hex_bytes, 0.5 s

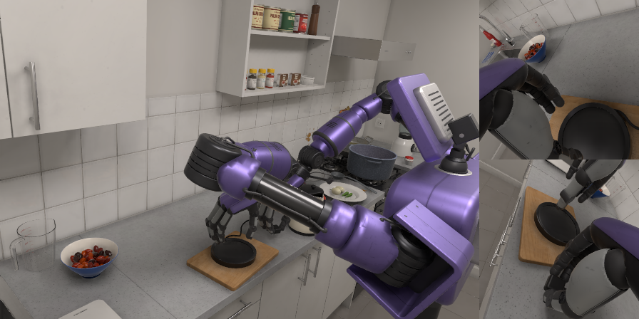R 236 801 1429, -1 100 -1, -88 -1 -48, 31, tips 28 53 217, 36 110 220, 7 111 219, -22 105 213, -48 109 191. L 43 747 1252, -2 100 0, 98 2 18, 98, tips 26 -14 218, 36 -139 219, 7 -139 219, -21 -139 213, -48 -132 191. Camera 875, 3 34 94, 100 -10 0

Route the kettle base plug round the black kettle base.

94A83687D82D825939E6F8008008008008008008008008008008008008008008007FC7FD80480080080099E8007568007FF87080180187080080186A80180081C800
